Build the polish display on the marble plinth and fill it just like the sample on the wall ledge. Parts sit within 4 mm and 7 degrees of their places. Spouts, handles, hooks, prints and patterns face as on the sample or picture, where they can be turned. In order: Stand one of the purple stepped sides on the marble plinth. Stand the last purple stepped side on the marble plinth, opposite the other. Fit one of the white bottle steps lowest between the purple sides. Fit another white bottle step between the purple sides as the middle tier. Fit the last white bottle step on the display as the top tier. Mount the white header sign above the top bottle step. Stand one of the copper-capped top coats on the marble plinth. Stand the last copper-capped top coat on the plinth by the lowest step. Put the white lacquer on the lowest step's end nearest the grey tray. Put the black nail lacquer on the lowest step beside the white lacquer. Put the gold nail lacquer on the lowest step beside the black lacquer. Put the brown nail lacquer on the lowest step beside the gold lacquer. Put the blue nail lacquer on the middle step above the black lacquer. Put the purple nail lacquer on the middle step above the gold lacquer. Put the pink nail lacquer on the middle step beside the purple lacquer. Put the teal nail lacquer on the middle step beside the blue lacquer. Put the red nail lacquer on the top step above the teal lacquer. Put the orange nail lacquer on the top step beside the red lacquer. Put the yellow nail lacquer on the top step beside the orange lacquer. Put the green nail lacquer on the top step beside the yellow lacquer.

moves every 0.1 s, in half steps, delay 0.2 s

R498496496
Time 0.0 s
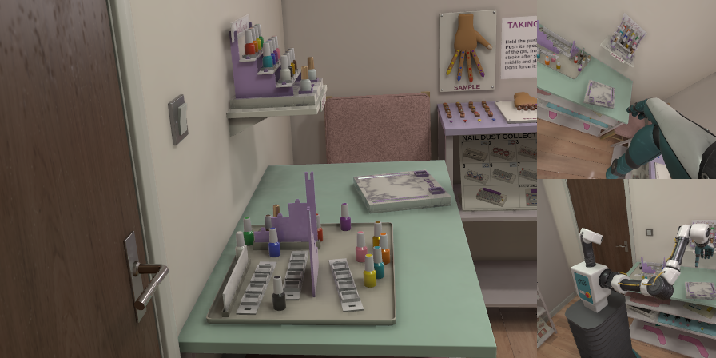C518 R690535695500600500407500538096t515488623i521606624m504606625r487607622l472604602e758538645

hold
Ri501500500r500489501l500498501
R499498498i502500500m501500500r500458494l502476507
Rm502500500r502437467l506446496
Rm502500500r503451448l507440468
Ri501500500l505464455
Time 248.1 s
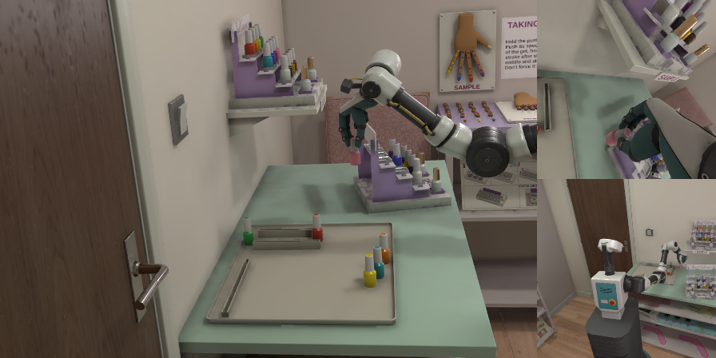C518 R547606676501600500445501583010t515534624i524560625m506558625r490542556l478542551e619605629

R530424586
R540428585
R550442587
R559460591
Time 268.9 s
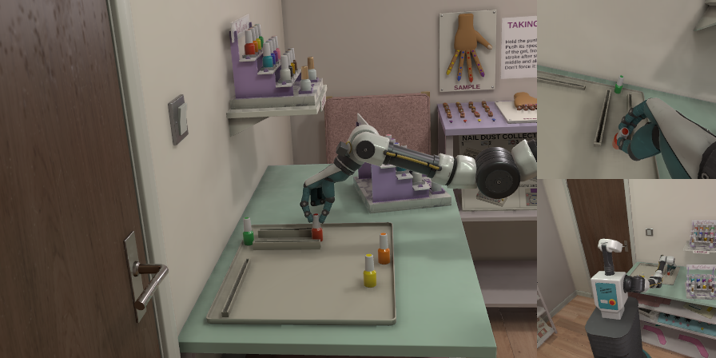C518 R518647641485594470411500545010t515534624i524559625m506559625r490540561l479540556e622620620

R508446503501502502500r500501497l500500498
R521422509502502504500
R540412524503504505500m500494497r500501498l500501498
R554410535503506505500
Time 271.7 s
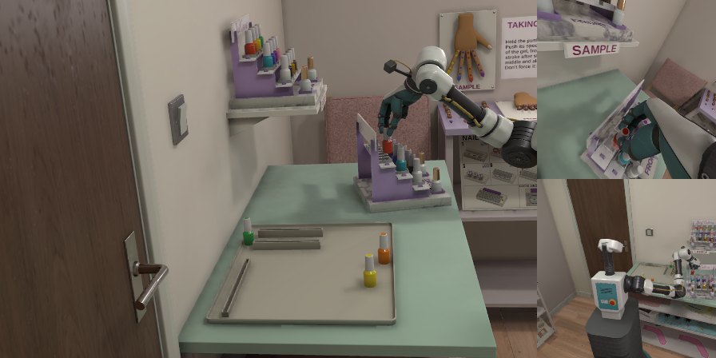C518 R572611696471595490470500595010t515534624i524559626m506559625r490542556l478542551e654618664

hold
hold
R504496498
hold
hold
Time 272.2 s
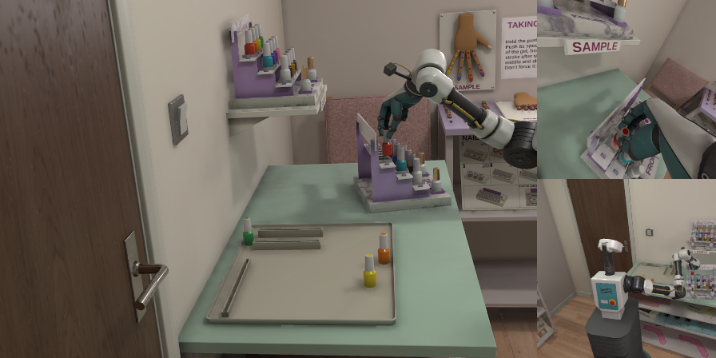C518 R572612696471595490470501595010t515534624i524559626m506559625r490542556l478542551e655618664

hold
hold
Ri498492497r500501500
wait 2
R501498497
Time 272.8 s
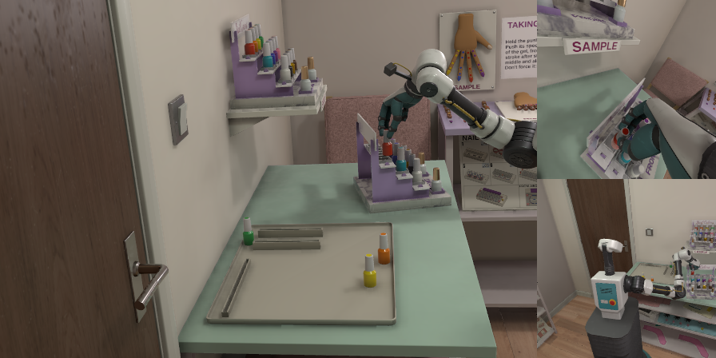C518 R572612696472595490470501595010t515534624i524559625m506559625r490543556l478542551e655618664

R495500496501500502500
R491502496503500501500
R491502496503500501500
R494504497503500501500
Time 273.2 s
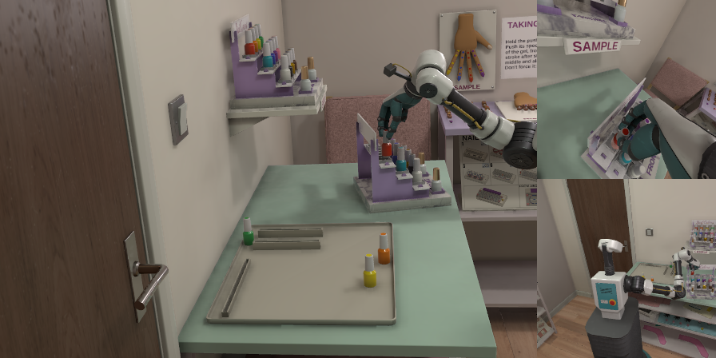C518 R571613696471595491470500595010t515534624i524559625m506559625r490543556l478542551e654619663

R498504496
R501508497
R504508498
R504508498
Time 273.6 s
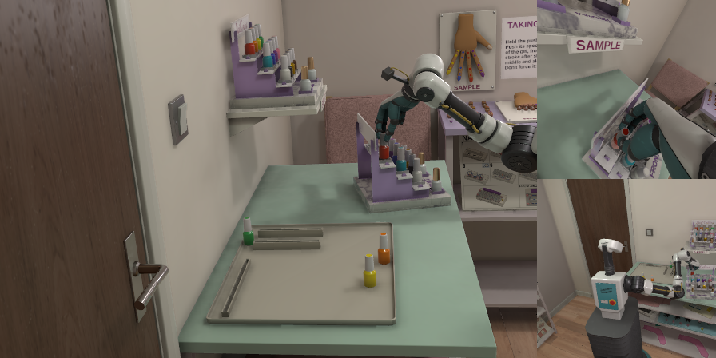C518 R570614695471595492470499595010t515534624i524559625m506559625r490543556l478542551e653620662

R501504497
hold
R501498497
hold
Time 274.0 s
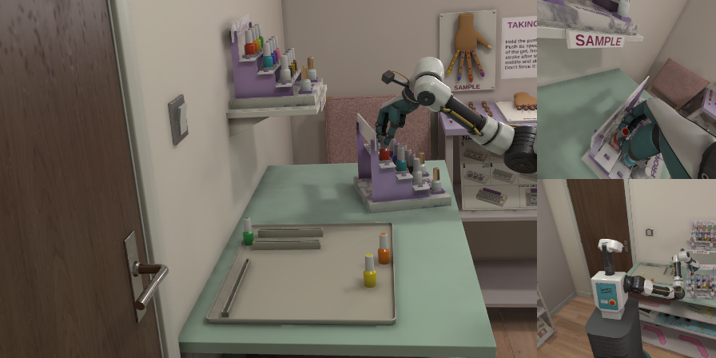C518 R570616695471595492470499595010t515534624i524559625m506559625r490543556l478542551e654621662

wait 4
R501498497
hold
hold
hold
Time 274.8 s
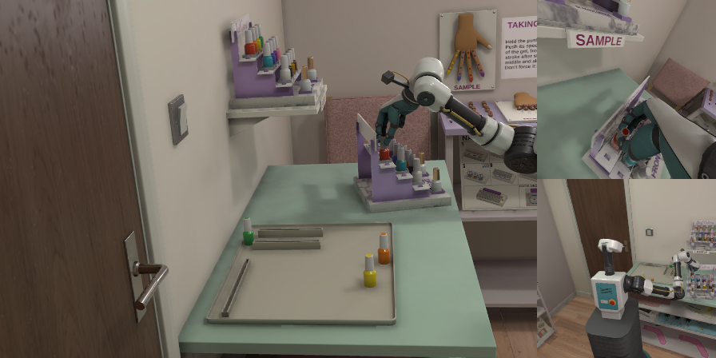C518 R570616695471595492470499595010t515533624i524559625m506559625r490543556l478542551e654621662

Rt501506499i499496499m500497499
Rt500501500i500500501m500499500
Rt500498500i500502500m500502500
Rt500496500i500504500m500505500
Rt500495500i500506499m500506500r500499502l500499501
Rm500505500r500500504l500500503
Rt500499500r500499503l500499504
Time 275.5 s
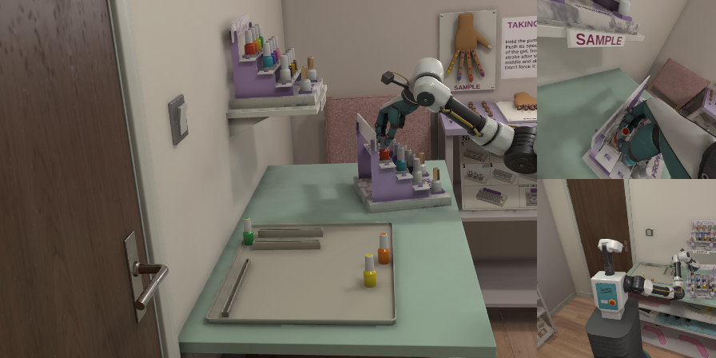C518 R570617695471595492470499595019t515529624i524563626m506564625r490543556l478541551e654621662

Rr500497504l501497504
R503486496r500498504l501498504
R503470496r500498504l501499504
R505454488500498500500r500500502
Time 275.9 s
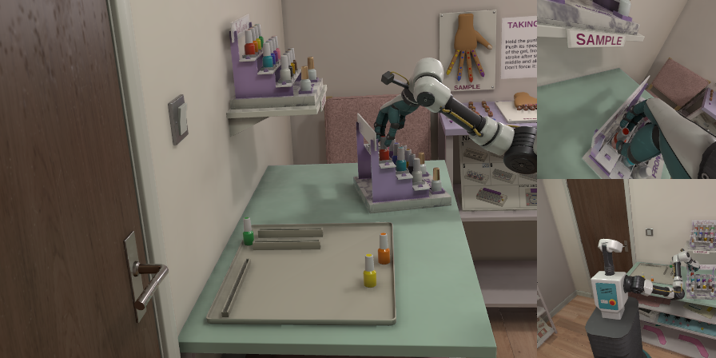C518 R570616695471595492470499595023t515528624i524566625m506566625r490540562l478539557e654621662

R510446477501494502500r500500502
R516448458501488502500
R523456436501482502500r500500502
R524470413499476503500
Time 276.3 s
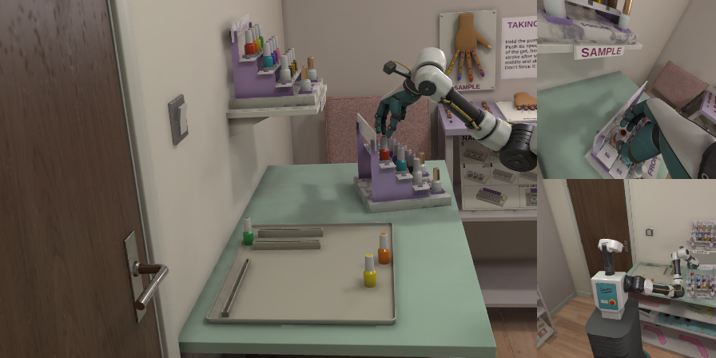C518 R571608691470595491466498594023t515528624i524566625m506566625r490540565l479539559e652619662

R520488397500470504500
R508506392500464504500
R495522392499460503500
R479534396498460501500
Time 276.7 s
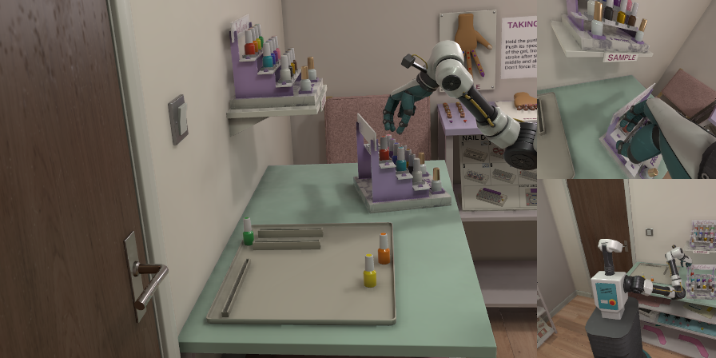C518 R575605673470594486449496586023t515528624i524566625m506566625r490540566l479539559e656620664

R466542398500460500500
R459544402501462502500
R458544403501464502500
R460542406498468501500
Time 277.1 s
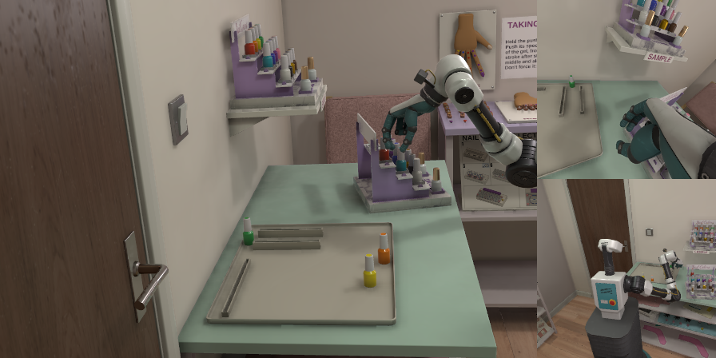C518 R570613653474594479428496569023t515528624i524566625m506566625r490540566l479539559e650631651

R462542402498470501500
R463540400500472500500
R464538397500472500500
R466536398499472498500
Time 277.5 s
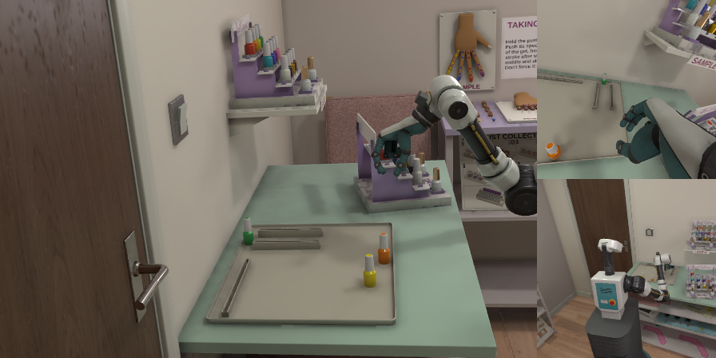C518 R562622634479594473415496553023t515528624i524566625m506566625r490540566l479539559e643640630

R471540398499472498500
R475542405498470496500
R477544410498470496500
R481542426498474496500
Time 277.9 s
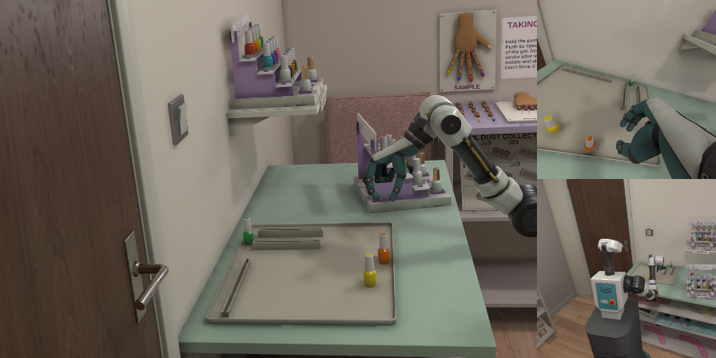C518 R556630614487594469406498535023t515528624i524566625m506566625r490540566l479539559e639643610

R489538445497482499500
R495528469497488499500
R500516487
R500506496
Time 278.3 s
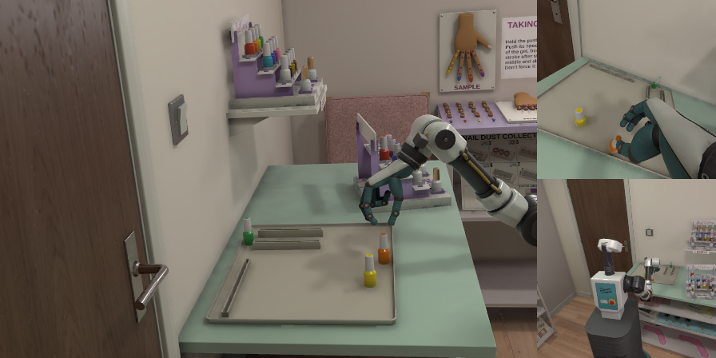C518 R553639603493594466402500521023t515528624i524566625m506566625r490540566l479539559e640645602

R502500499
R502498499
hold
hold
hold
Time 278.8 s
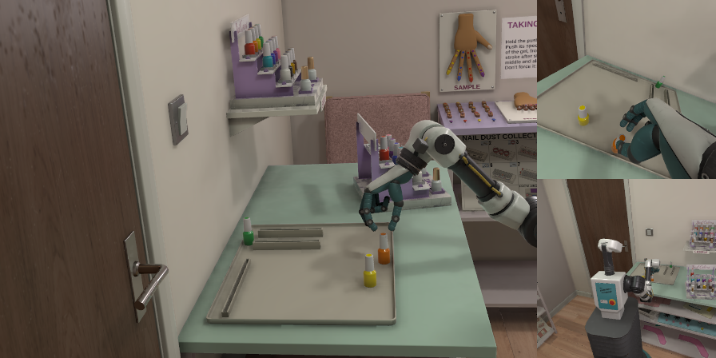C518 R553640603493594466402500521023t515528624i524566625m506566625r490540566l479539559e641645602

R504514498503500501500t500505500i500496500m501495500
R505532497
R505540497t500505500i500496500m500495500
R504532498t500505500i500495500m500495500
R502518499t500500499m500499500
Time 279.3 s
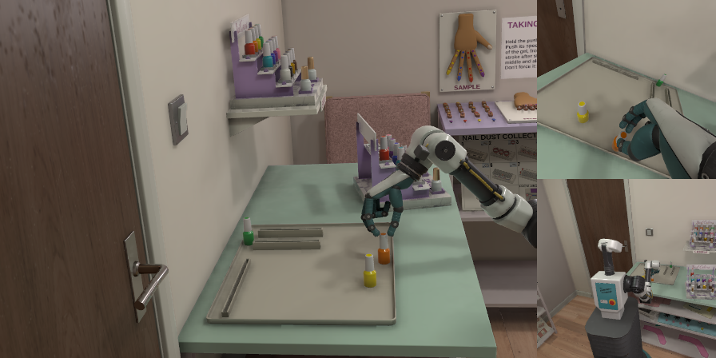C518 R553646603493594467402500521013t515533625i524562625m506561625r490540566l479539559e644648602

Rt500499500i500495500
Rt500506499i499499500m500497499
Rt501512497i499498499m499495498r500501498l500501498
Rm499495498r500500497l501500497
